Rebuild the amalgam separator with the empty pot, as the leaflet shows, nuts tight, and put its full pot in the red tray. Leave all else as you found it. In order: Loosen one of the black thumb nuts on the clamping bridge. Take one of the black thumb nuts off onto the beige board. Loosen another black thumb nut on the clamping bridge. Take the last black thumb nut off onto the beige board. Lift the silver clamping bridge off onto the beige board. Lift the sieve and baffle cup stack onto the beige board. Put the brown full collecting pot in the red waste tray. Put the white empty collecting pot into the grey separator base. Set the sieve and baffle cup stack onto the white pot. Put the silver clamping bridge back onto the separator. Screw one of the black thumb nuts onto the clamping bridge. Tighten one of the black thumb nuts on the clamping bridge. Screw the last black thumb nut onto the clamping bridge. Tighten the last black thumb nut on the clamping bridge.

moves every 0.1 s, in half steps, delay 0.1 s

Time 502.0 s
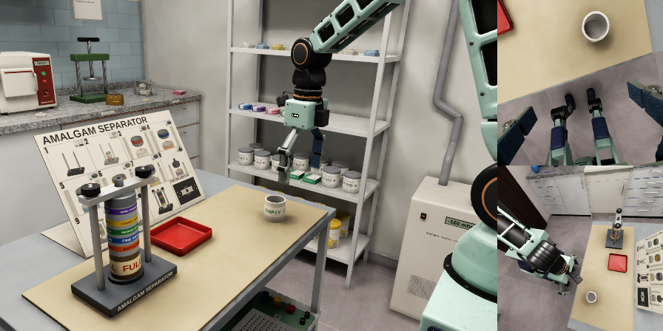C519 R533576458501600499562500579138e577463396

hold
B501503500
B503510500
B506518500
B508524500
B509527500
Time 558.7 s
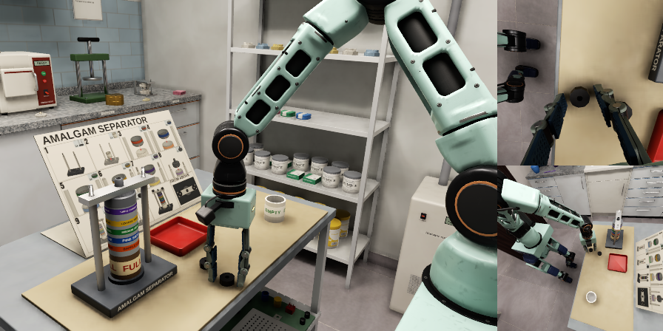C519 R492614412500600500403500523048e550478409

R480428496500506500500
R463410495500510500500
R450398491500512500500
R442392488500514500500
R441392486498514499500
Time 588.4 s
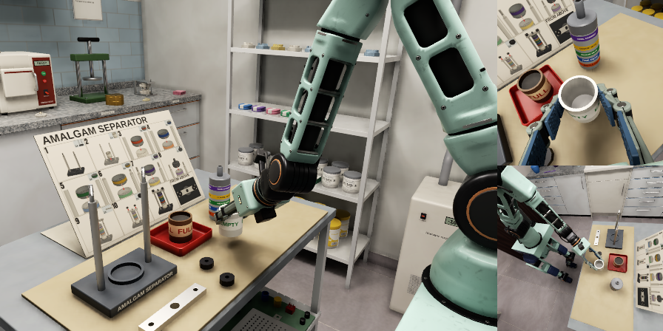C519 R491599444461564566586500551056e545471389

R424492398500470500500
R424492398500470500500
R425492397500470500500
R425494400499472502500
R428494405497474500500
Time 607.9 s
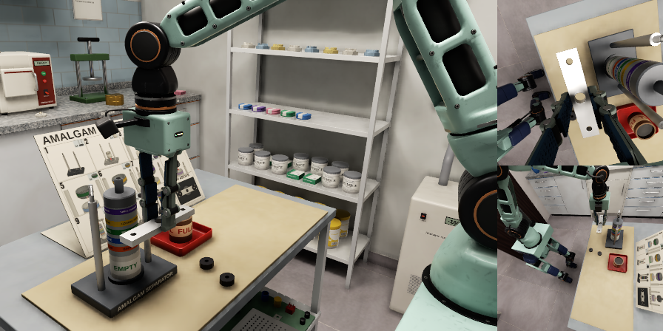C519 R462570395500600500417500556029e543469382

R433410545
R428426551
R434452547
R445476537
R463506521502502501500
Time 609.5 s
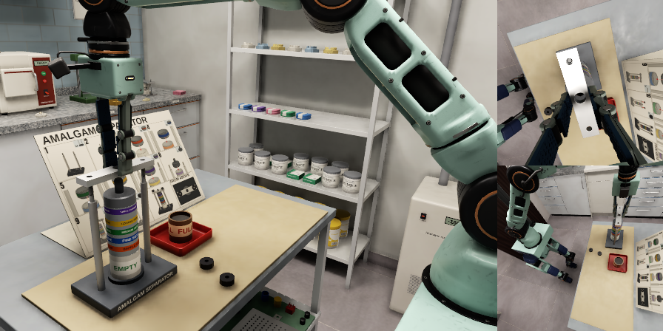C519 R441554410500600500418500557029e527483388

R500510500
R500510500
R500510500
R500510500
R500508500
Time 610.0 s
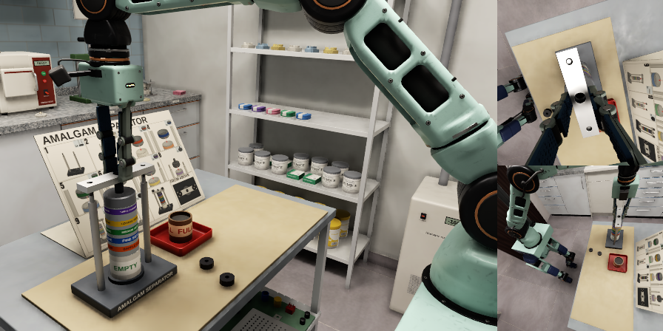C519 R441557409500600500418500557029e527483388

R500508500
R500510500
R500510500
R500510500
R500508500
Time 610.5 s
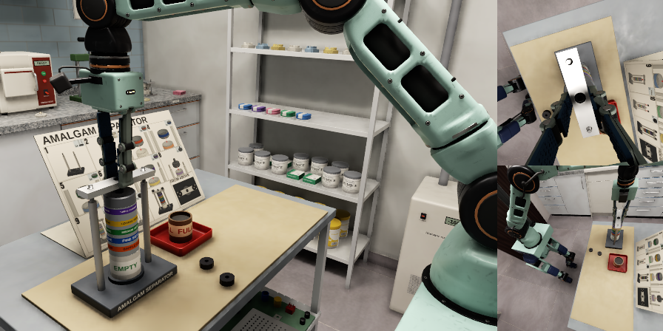C519 R441560409500600500418500557029e526484389

R500510500
R500514500
R500518500
R500516500
R500514500
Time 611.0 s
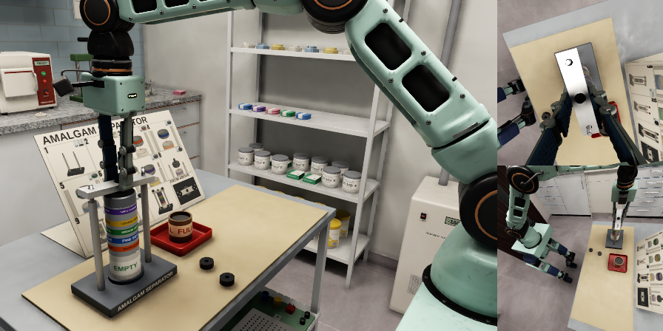C519 R441561409499600499418500557030e527484389

R500510500
R500510500
R500512500
hold
R500510503
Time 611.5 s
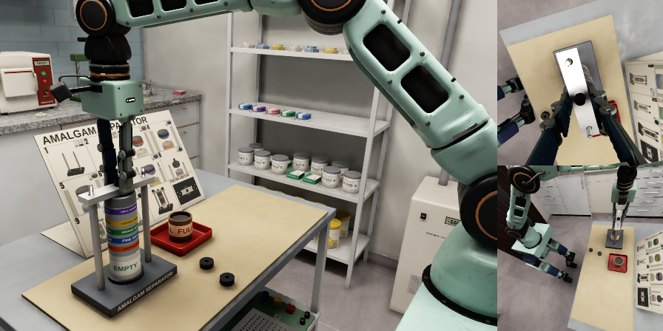C519 R441563409500600501418500557029e526484388

R500512503
R500500500500500500500
hold
hold
hold
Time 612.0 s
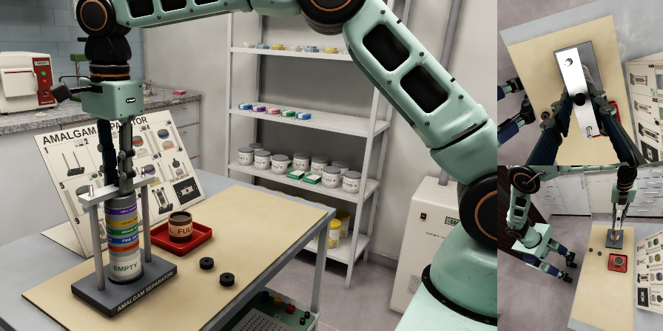C519 R441563409500600501418500557029e526484389

hold
hold
R500500500500500500515
hold
hold
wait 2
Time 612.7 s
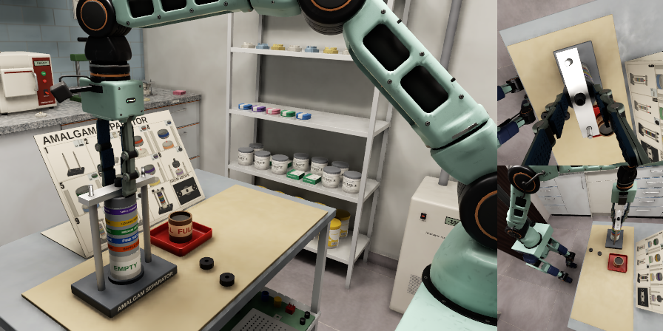C519 R441563409500600501418500557044e526484389

R502484501497500500500
R506462502498498499503
R530450507500496500500
R559452511500492500500
R582466515500488500500
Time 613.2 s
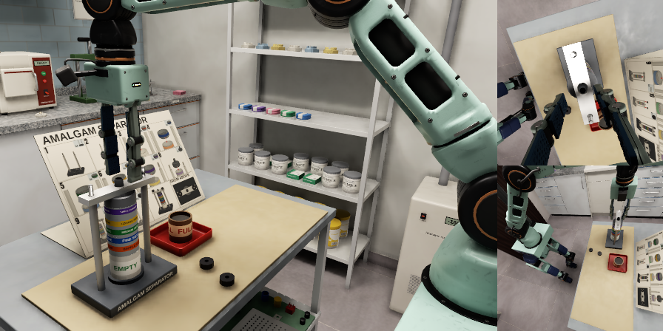C519 R445555410500600500417500555047e529482389

R589488515500486500500
R590532511500484500500
R590572505498482499500
R581598500498482499500
R571610500500482497500
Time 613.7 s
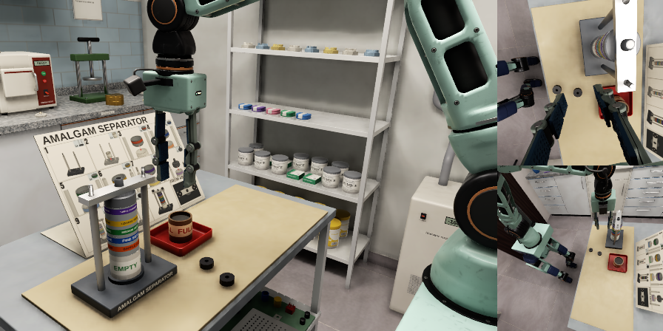C519 R469562413500600499409500542047e548468386

R568616497501484498500
R564616496500484500500
R561612496500484500500
R554604498500486500500
R542580497500490500500
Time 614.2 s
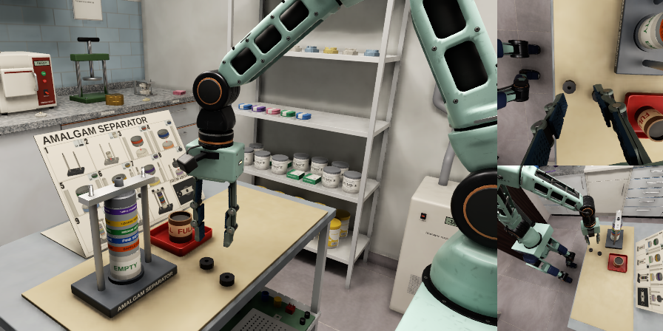C519 R487593412500600499404500527047e551468389

R531556497500492500500
R517528499
R506510500
hold
hold
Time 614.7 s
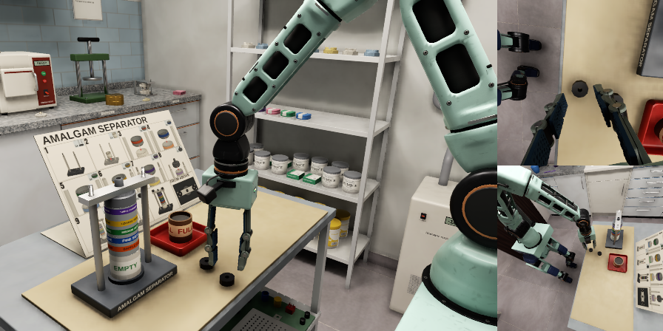C519 R492604412500600499403500523047e549470392

R500512500
R500524500
R500536500
R500540500
R502534501
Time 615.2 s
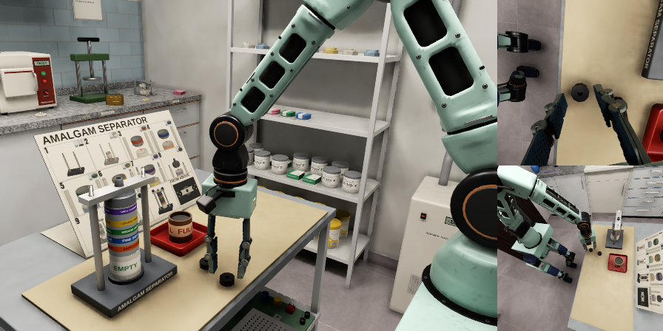C519 R492610411500600499403500523047e547472394

R500526500
hold
R500504500501500498500
hold
R500500500500500500475
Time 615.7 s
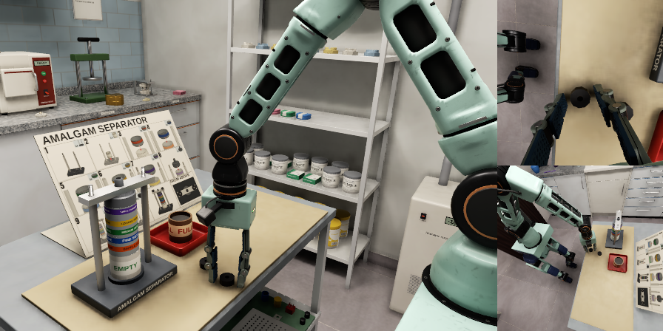C519 R492614412500600500403500523048e543475396

hold
hold
hold
hold
hold
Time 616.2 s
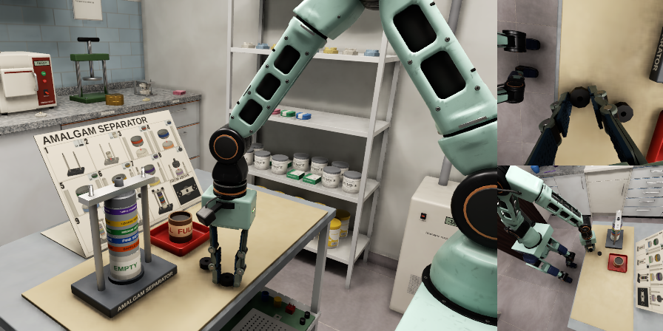C519 R492614412500600499403500523031e543475396

hold
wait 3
R497480497500496500500
R488458495500492500500
R468436486500482500500
R447422476500470500500
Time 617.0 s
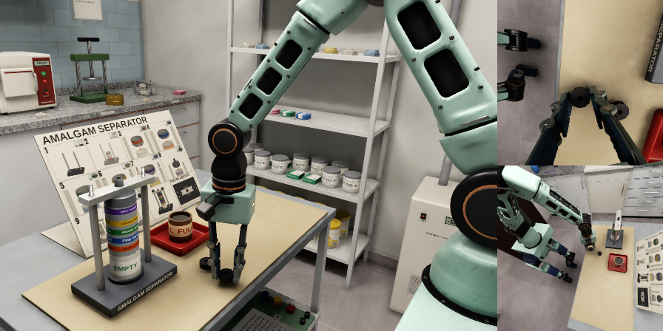C519 R491610411500600500402500520030e545473395

R434410470500462500500
R431404467500458500500
R428402468500458500500
R427404469500458500500
R424406472500458500500
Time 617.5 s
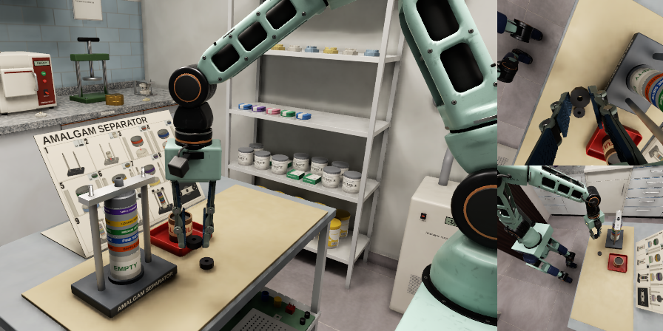C519 R474585404500600500401500486030e548470390

R421408472499458502500
R416408476499456502500
R411414482500456500500
R406424491500458500500
R405436498500460500500
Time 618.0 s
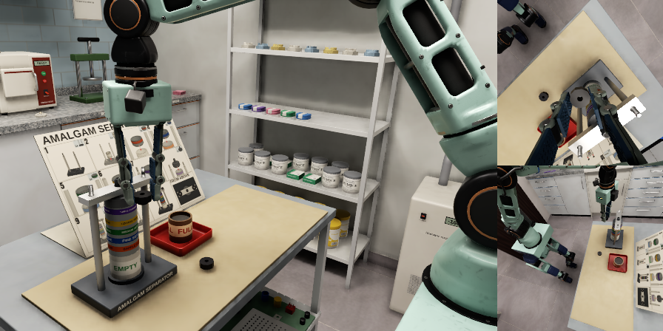C519 R453560397500600500414500449030e538475390

R418454501500466500500
R438476502502476501500
R461502503500486503500
R480522504500492503500
R493522502
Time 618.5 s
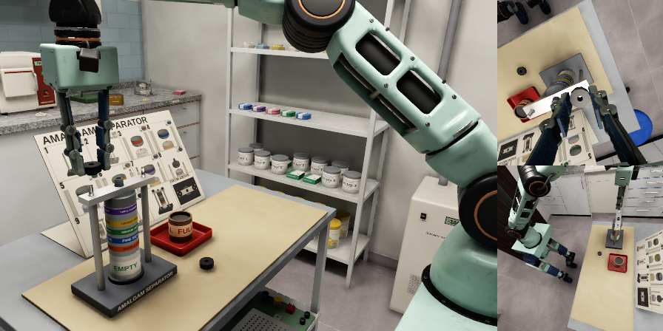C519 R434550397500600499431500428030e521490389

hold
hold
hold
hold
R499504502
R499506502
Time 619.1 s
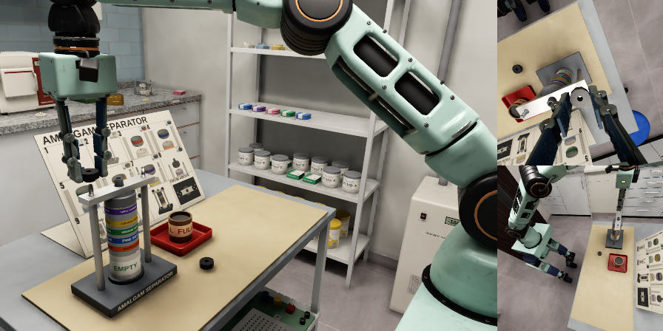C519 R433552398500600500432499427030e521490390

R499508502
R500510500
R500512500
R500512500
R500512500
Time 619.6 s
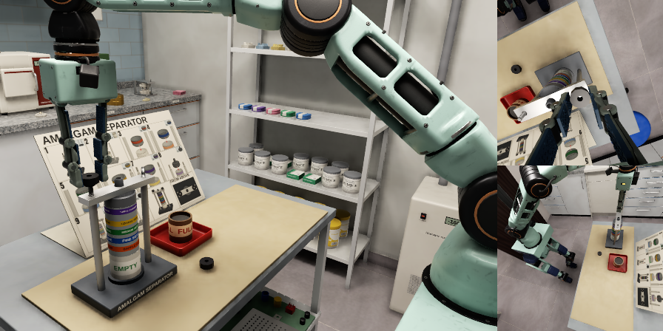C519 R433555398500600500432499427030e520491390

R500510500
R500510500
R500510500
R500510500
R500506500
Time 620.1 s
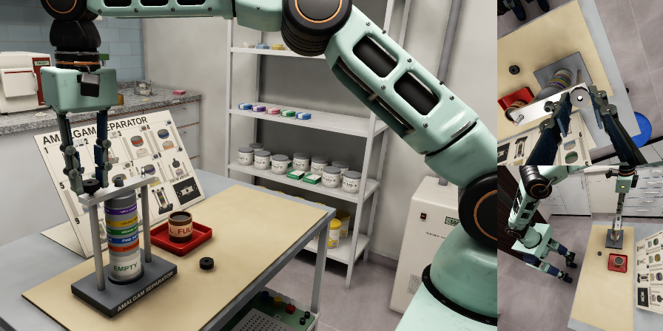C519 R433558398500600500432499427030e521491391

R500504500
R500506500
R500510500
R500512500
R500500500
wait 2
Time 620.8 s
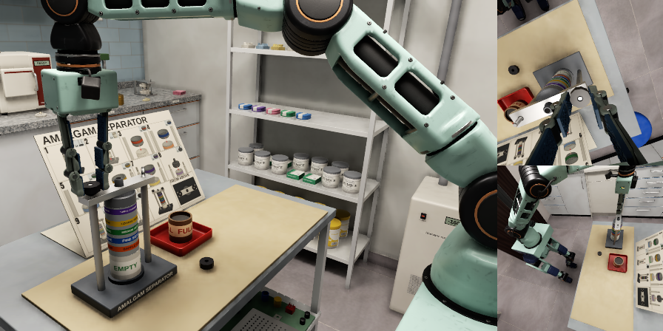C519 R433558398500600500432500427030e521490391

hold
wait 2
R500500500500550497500
R499500502500600497500
R500500500501620498500
R500500500501622498500
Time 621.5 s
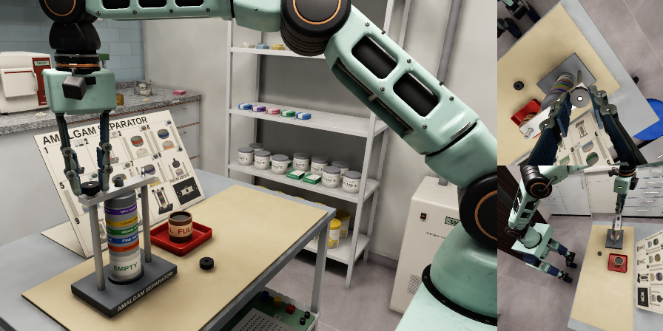C519 R433558398500600499411500455030e520491389

R497500500501620498500
R497500500501620498500
R497500500501620498500
R497500500501620498500
R497500500500620500500
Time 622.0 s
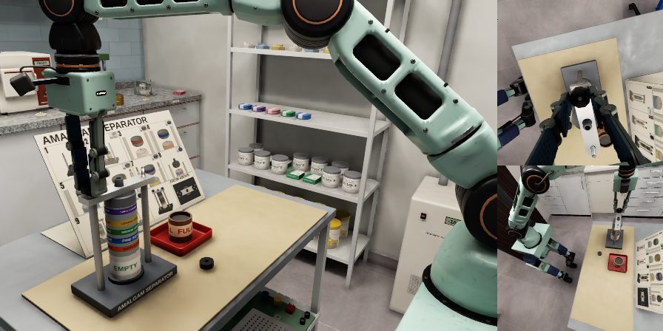C519 R433559398500600500421500561030e520489384

R499500502500620500500
R499500502500620500500
R499500502500620500500
R497500503500622500500
R497500503500620500500
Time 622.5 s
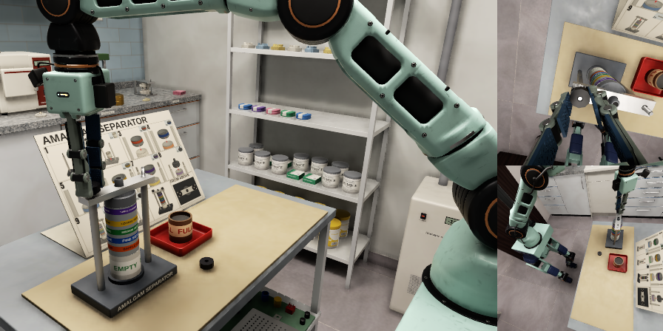C519 R433559397501600500521499598030e519488379

R497500503500622500500
R497500503502622501500
R497500503502620501500
R497500503502620501500
R497500503502620501500
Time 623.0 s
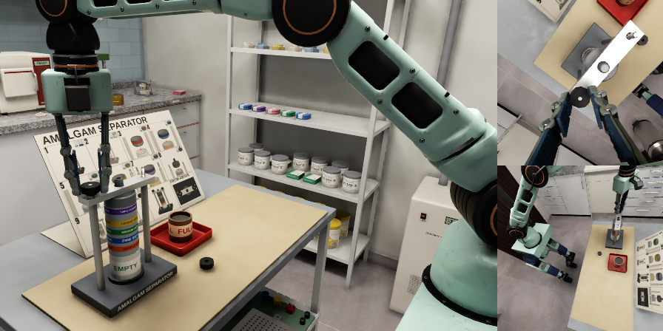C519 R433559397501600500597499523030e517489375

R497500503502620501500
R499500504502622501500
R499500504502620501500
R499500504503622500500
R499500504503612500510
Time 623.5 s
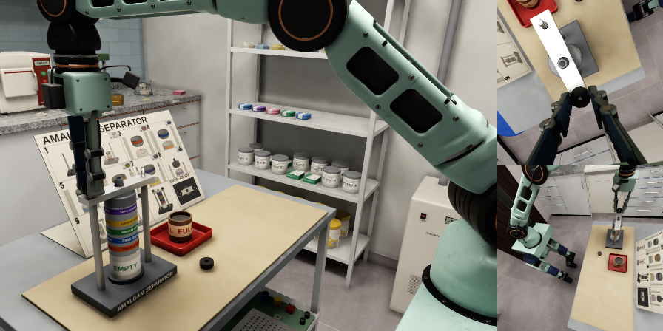C519 R433559397501600499563499422030e516489371

R500500503502570501508
R499500502502526501500
hold
R498502499501492498500
R500500500501450498500
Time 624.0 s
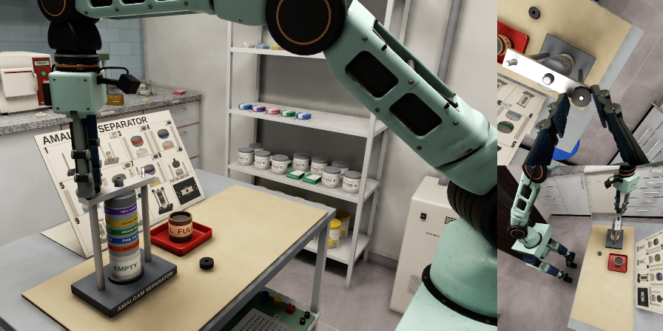C519 R433559398500600500513500401039e516489368

R500500500500404500500
R502500501500382500500
R502500501500380500500
R500500500500380500500
R500500500500378500500
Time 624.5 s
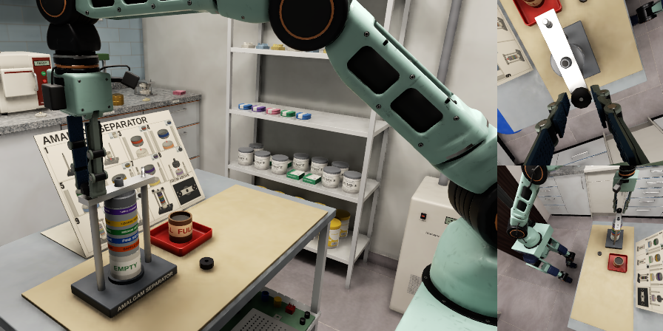C519 R433559398501600500581500441039e517489371

R500500500500380500500
R500500500500380500500
R500500500500380500500
R500500500501380498500
R498500499501380498500
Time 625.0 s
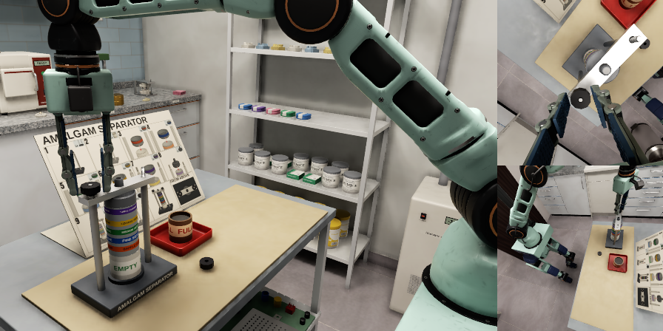C519 R433559398500600500588500548039e518488376

R500502500500380500500
R500502500498380499500
R500500500500378500500
R500500500500380500500
R501498498500380500500
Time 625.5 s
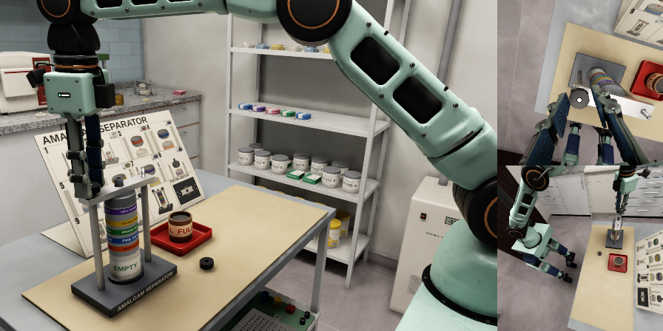C519 R433559398500600500495500600039e519489381

R500500500500380500500
R500502500500380500500
R500500500500380500500
R500500500500380500500
R500500500500380500500
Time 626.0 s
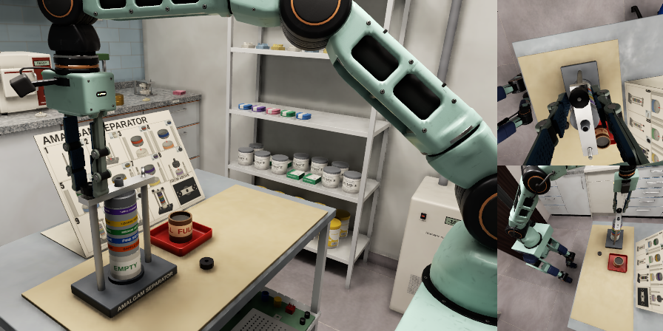C519 R433559398501600500408501538039e520489386

R500500500500380500500
R501500498500380500500
R500500500500388500488
R500500500500430500500
R500500500500476500500
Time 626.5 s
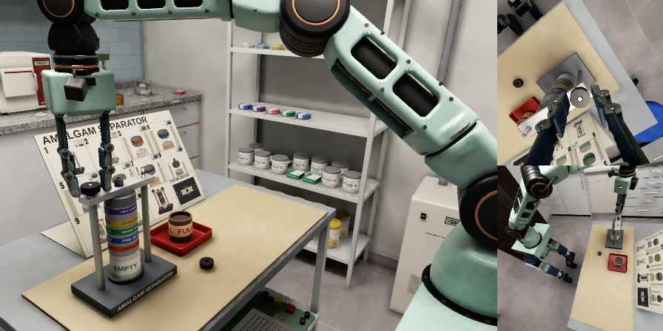C519 R433559398501600500424501435039e520491390

R500500497500496500500
hold
R500500500
R500500500500500500496
hold
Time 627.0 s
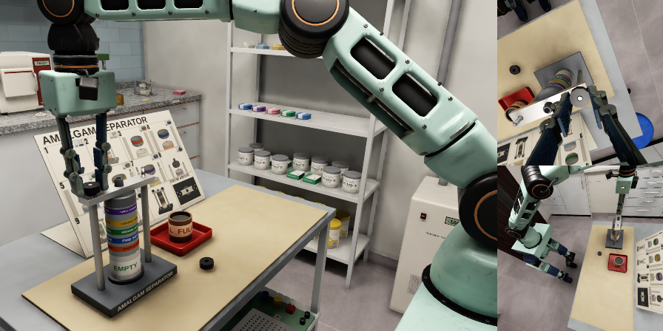C519 R433559398501600500432501427029e520491390

hold
R500500500500550500500
R500500500500600500500
R500500500500620500500
R500500500500620500500
R498500499500620500500
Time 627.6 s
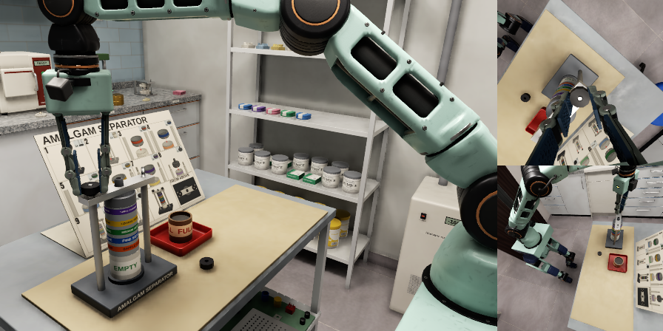C519 R433559398501600500403501477029e520490388

R498500499500620500500
R498500499500620500500
R497500500500622500500
R497500500500622500500
R497500500500620500500
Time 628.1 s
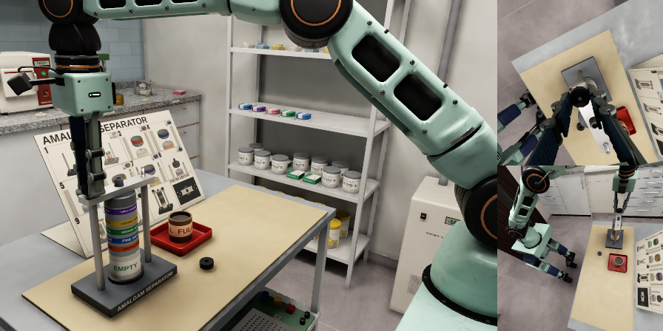C519 R433559398501600500437501578029e519489383

R497500500500622500500
R496500502500622500500
R496500502500620500500
R496500502502620501500
R497500503502622501500
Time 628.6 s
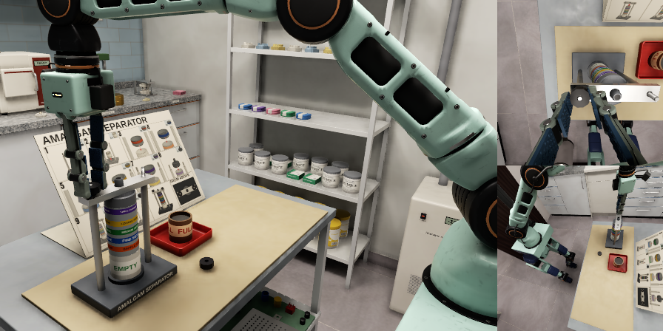C519 R434559397501600500542500591029e518488379

R497500503502620501500
R497500503502620501500
R497500503500620500500
R499500504500622500500
R499500504503620500500
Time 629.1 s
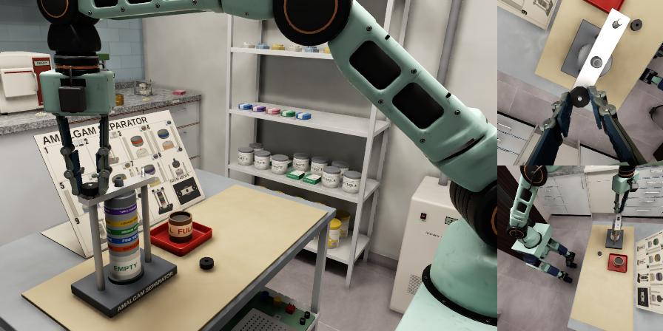C519 R433559397501600499600499501029e517488374

R499500504503622500500
R499500504500622500500
R499500504500620500500
R499500504500612500510
R500500503501572498500
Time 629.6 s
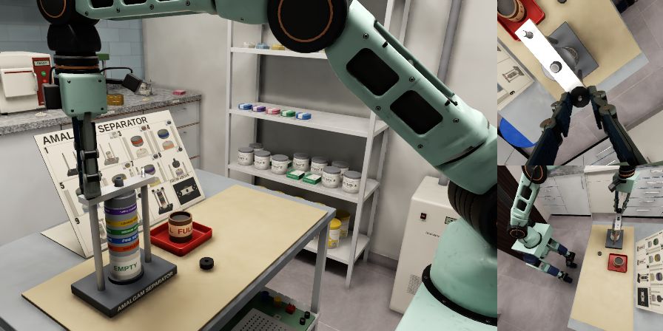C519 R433559397500600499544499410029e516489369

R502500501501526498500
hold
R500500500500492500500
R500502500500450500500
R500502500500404500500
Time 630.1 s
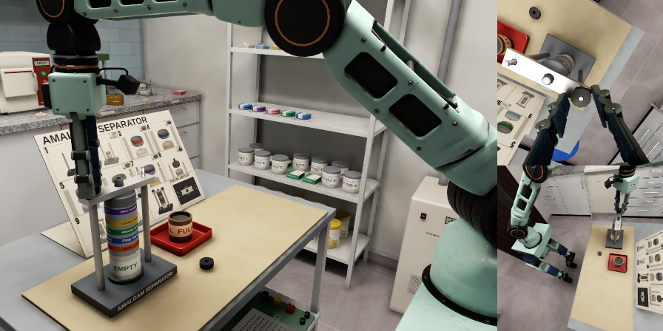C519 R433559398501600500516500401039e515490368

R502500501500382500500
R502498501500380500500
R500500500500380500500
R498500499500380500500
R500500500500378500500
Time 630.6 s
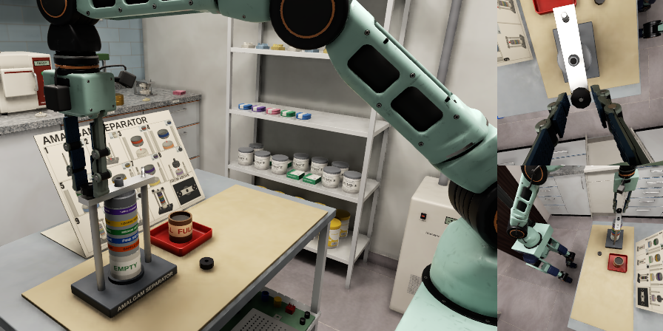C519 R433559398501600500592500461039e517489372

R500500500500378500500
R500500500500380500500
R500500500500380500500
R500500500500380500500
R500500500500380500500
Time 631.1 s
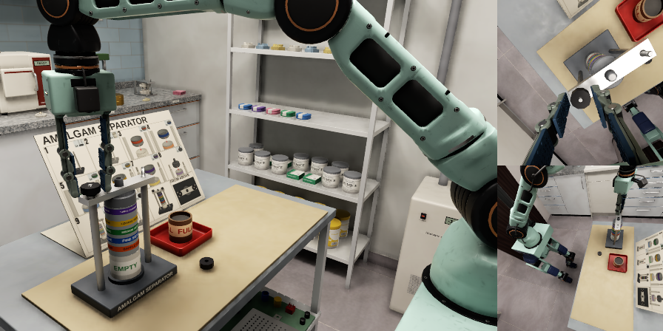C519 R433559398500600500575500567039e518488377

R500502500500380500500
R500502500501380498500
R500500500501380498500
R500500500500380500500
R502500501500380500500
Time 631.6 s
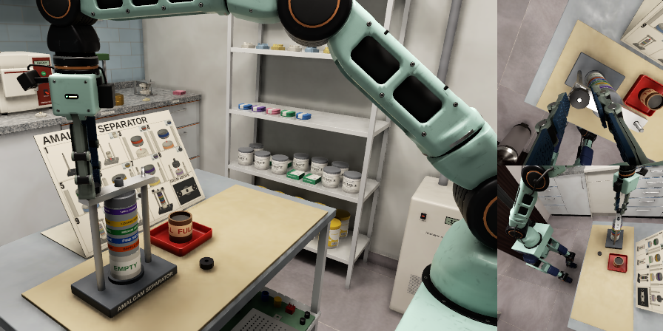C519 R433559398501600500473500596039e519489381

R500500500500378500500
R500500497500380500500
R500500500500380500500
R500500500500380500500
R500500500500380500500
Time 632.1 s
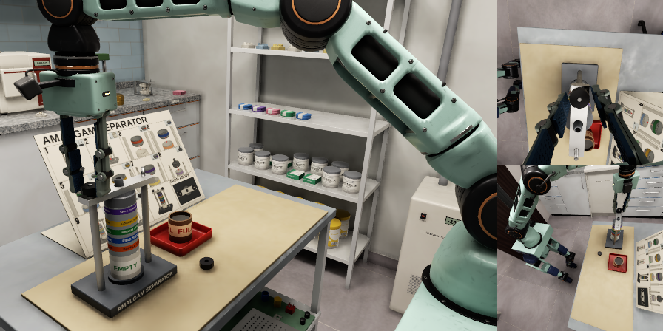C519 R433559398500600500401500517039e520490386

R500500500500380500500
R500500500500388500488
R500500500500430500500
R500500500500474500500
hold
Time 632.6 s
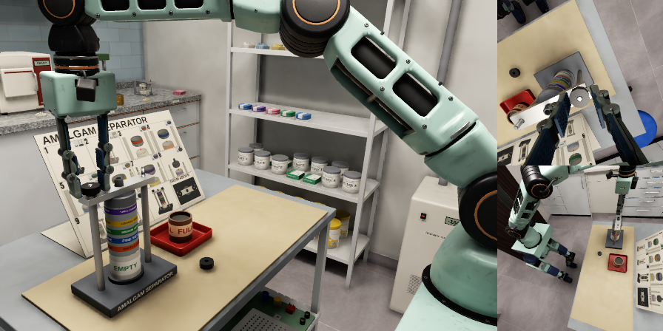C519 R433559398501600500431500428031e520491390

hold
R501500498500502500494
hold
R501500498500500500500
hold
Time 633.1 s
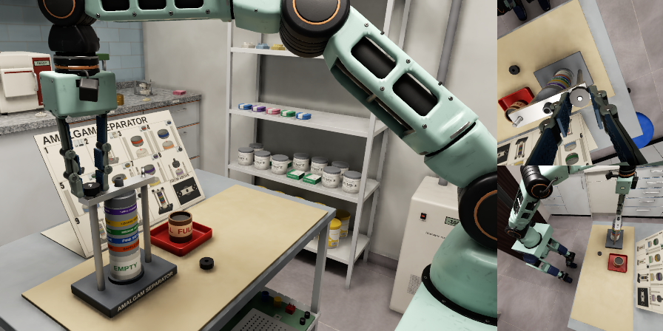C519 R433559398500600500432501427031e520491390

hold
R501500498500550500500
R501500498500600500500
R501500498500620500500
R498500499500620500500
R498500499500620500500
